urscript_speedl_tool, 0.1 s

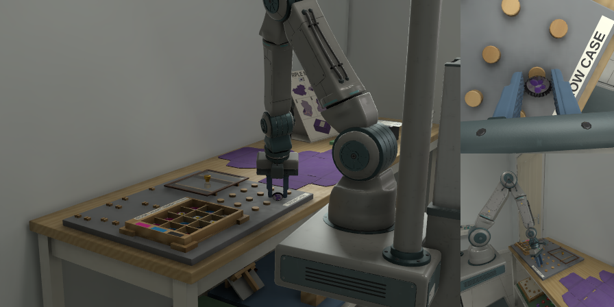R 133 535 1644, 5 95 32, 99 -1 -10, 30. Base. Camera 1374, 0 25 97, 100 0 0

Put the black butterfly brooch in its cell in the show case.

speedl(in_tool([0.000, 0.000, 0.000, 0.00, 0.00, 0.00]), a=5)
rq_move(190)
set_base([0.000, 0.000, 0.00])
